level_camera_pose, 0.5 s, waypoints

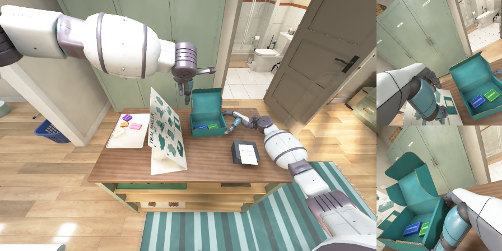R 229 659 630, -86 50 -7, -8 1 100, 119, tips 21 -21 146, 30 143 146, 6 141 148. L -14 392 560, 0 100 4, 20 3 -98, 53, tips 21 -21 154, 30 -95 154, 6 -95 155. Base. Head 0 47. Camera 1546, 0 73 68, 100 0 0
R557665408414550493492501600119t500500500i500500500m500500500 L496598390500600504520503402053t500500500i500500500m500500500 B500500500 E500500

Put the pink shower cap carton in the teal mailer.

Rt500508502i500495502m499496501 L456584391500600503504503400056t500501500i500499500m500498500
